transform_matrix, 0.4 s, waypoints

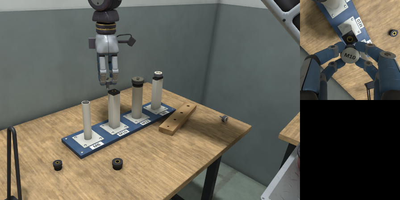R 928 234 962, -1 0 -100, -87 50 1, 17, tips 19 -16 146, 18 17 146, -18 18 146, -18 -17 146. Base. Camera 318 695 1261, 60 -67 -44, -72 -69 6
matrix: -0.501 -0.865 -0.010 0.928 -0.865 0.501 -0.003 0.234 0.007 0.007 -1.000 0.962; gripper: 0.017; thumb: 0.019 -0.016 0.146; index: 0.018 0.017 0.146; middle: -0.018 0.018 0.146; ring: -0.018 -0.017 0.146
base: 0.000 0.000 0.000

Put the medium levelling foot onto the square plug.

matrix: -0.501 -0.865 -0.009 0.919 -0.865 0.501 -0.002 0.219 0.007 0.007 -1.000 0.958; gripper: 0.002; thumb: 0.019 -0.004 0.141; index: 0.019 -0.002 0.138; middle: -0.017 0.000 0.139; ring: -0.017 0.001 0.139
